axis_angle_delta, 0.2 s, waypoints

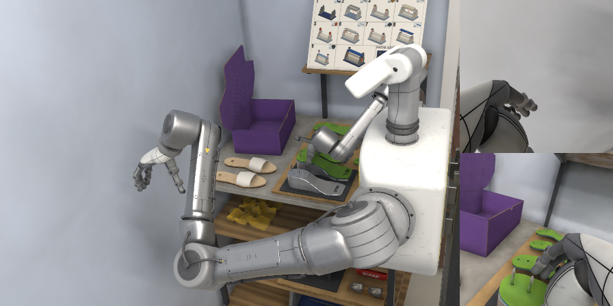R 436 -570 89, 39 -13 -91, 1 -99 15, 64, tips 12 11 134, 24 89 136, 7 93 136, -12 92 132. L 673 36 354, 0 0 -100, -100 0 0, 104, tips 9 10 133, 25 -112 135, 6 -113 135, -11 -113 131. Base. Camera -33 951 1119, 40 -75 -52, -91 -38 -14

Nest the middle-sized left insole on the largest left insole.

right position: 0.0 -0.1 1.0; rotation: -0.37 -0.69 -0.62 0.8; gripper: 6.5; thumb: -0.1 -0.1 0.1; index: 0.0 0.0 0.0; middle: 0.0 -0.2 0.0; ring: 0.0 0.1 0.0
left position: 0.0 0.0 0.0; rotation: -0.06 -1.00 0.05 0.1
base: 0.0 0.0 0.0
